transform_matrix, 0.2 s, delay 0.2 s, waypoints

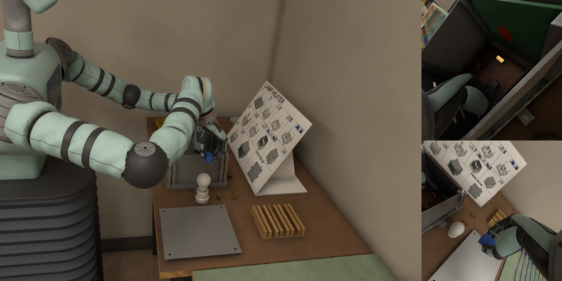R 502 -124 202, -26 0 -97, 97 0 -26, 12, tips 12 28 104, 19 52 105, 5 52 104. L 525 170 28, 0 41 -91, 0 91 41, 0, tips 13 -32 103, 17 -41 104, 4 -43 104. Base. Camera 298 -986 708, 21 86 -46, 98 -19 8
right matrix: 0.002 0.966 -0.257 0.502 1.000 -0.002 0.000 -0.124 -0.001 -0.257 -0.966 0.202; gripper: 0.012; thumb: 0.012 0.028 0.104; index: 0.019 0.052 0.105; middle: 0.005 0.052 0.104
left matrix: -1.000 0.004 -0.001 0.525 0.003 0.914 0.406 0.170 0.003 0.406 -0.914 0.028; gripper: 0.000; thumb: 0.013 -0.032 0.103; index: 0.017 -0.041 0.104; middle: 0.004 -0.043 0.104
base: 0.000 0.000 0.000

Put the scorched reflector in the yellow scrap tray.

right matrix: 0.003 0.968 -0.252 0.502 1.000 -0.003 0.000 -0.124 -0.001 -0.252 -0.968 0.202; gripper: 0.000; thumb: 0.013 0.046 0.097; index: 0.018 0.042 0.101; middle: 0.004 0.043 0.100
left matrix: -1.000 0.003 0.003 0.525 0.003 0.914 0.406 0.168 -0.001 0.406 -0.914 0.050; thumb: 0.021 -0.073 0.072; index: 0.014 -0.012 0.083; middle: 0.005 -0.027 0.094
base: 0.000 -0.001 0.000
